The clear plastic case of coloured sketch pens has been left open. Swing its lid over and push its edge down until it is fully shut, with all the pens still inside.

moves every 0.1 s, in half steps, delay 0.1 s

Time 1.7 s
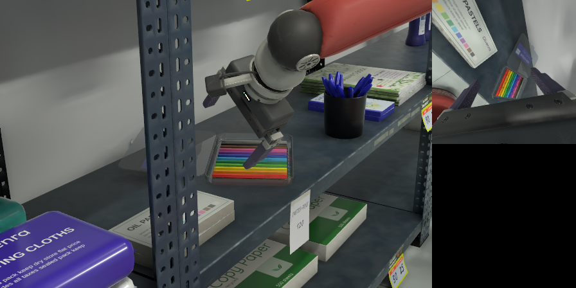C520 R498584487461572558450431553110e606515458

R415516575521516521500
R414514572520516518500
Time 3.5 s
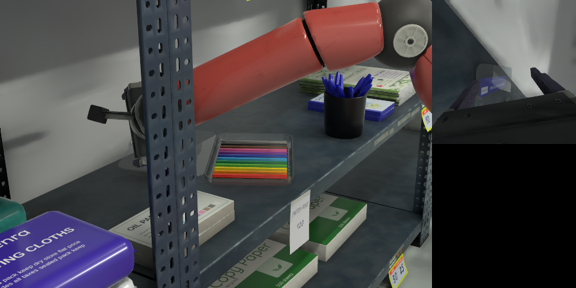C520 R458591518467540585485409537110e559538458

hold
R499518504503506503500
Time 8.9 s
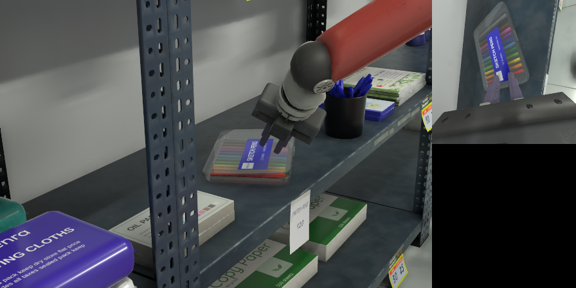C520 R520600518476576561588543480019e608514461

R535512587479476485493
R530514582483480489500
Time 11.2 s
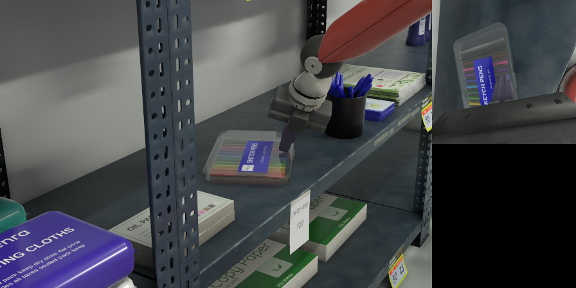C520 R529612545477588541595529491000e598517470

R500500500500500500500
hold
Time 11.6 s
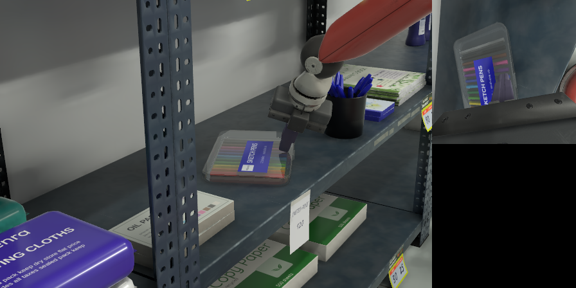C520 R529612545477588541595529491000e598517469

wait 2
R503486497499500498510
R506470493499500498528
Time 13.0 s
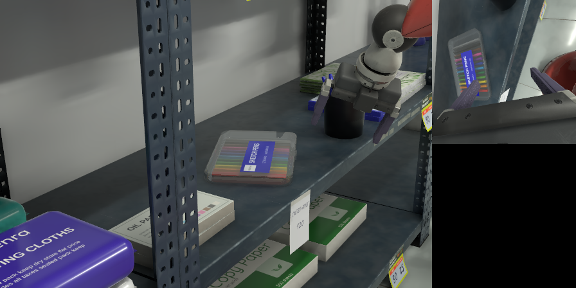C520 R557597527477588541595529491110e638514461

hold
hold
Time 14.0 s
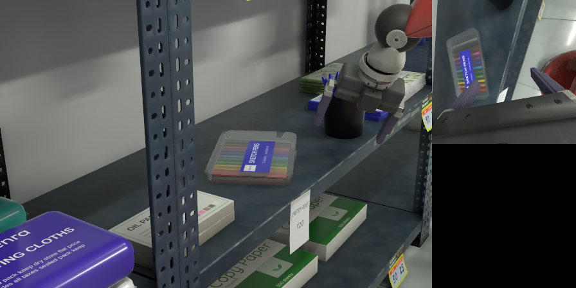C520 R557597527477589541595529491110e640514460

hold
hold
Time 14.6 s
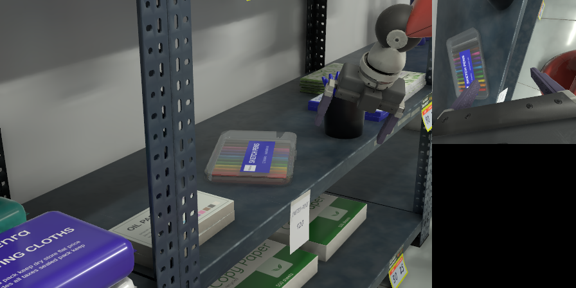C520 R557597526477589541595529491110e640514460

hold
hold
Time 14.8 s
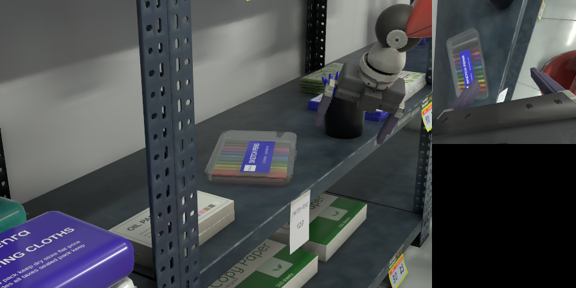C520 R557597526477589541595529491110e640514460

done
